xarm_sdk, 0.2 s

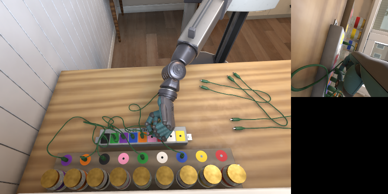R 835 -355 55, 55 -70 -46, 79 62 0, 0, tips 13 37 105, 19 57 104, 7 33 70, -7 29 63, -17 31 56. Base. Camera 1030 -317 582, -55 -11 -83, -13 99 -5
arm.set_servo_cartesian([835.0, -355.0, 54.9, 179.9, 62.3, 128.0])
arm.set_gripper_position(0)
arm.move_thumb(13.4, 37.1, 104.6)
arm.move_index(19.4, 56.5, 103.7)
arm.move_middle(7.0, 32.7, 69.9)
arm.move_ring(-7.5, 28.5, 63.3)
arm.move_little(-17.1, 31.1, 56.4)
base.move(0.0, 0.0, 0.0)

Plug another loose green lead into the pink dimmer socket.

arm.set_servo_cartesian([835.9, -354.8, 59.3, 179.7, 62.4, 127.8])
arm.move_thumb(20.5, 57.6, 89.7)
arm.move_index(23.8, 38.1, 88.7)
arm.move_middle(7.0, 32.8, 69.9)
arm.move_ring(-7.7, 28.5, 62.4)
arm.move_little(-16.8, 30.8, 56.4)
base.move(-0.1, 0.1, 0.0)
